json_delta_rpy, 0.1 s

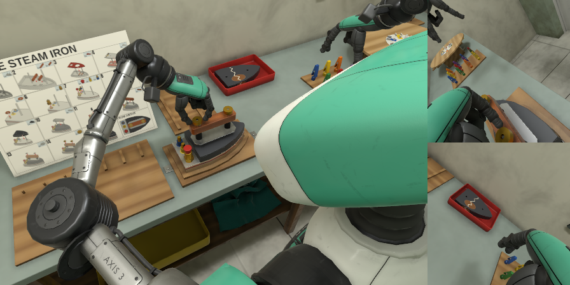R 381 -419 242, 1 0 -100, 98 -20 1, 96, tips 15 -12 123, 24 106 124, 6 106 125, -10 40 66, -21 39 59. L 519 -52 151, -2 -5 -100, 42 91 -6, 17, tips 15 -25 124, 15 -67 125, 7 -45 62, -10 -42 56, -21 -41 51. Base. Camera 73 240 655, 53 -40 -75, -63 -78 -2

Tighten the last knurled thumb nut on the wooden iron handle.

{"left": {"position": {"x": 0.5, "y": 0.9, "z": -0.1}, "rotation": {"roll": 0.0, "pitch": 0.0, "yaw": 10.5}, "grip": 0.18, "thumb": {"thumb_x": 0.1, "thumb_y": 1.0, "thumb_z": 0.0}, "index": {"index_x": 0.0, "index_y": -1.3, "index_z": 0.0}, "middle": {"middle_x": 0.0, "middle_y": 1.0, "middle_z": 4.0}, "ring": {"ring_x": 0.0, "ring_y": 1.0, "ring_z": 1.0}, "little": {"little_x": 1.0, "little_y": 2.0, "little_z": 1.0}}}
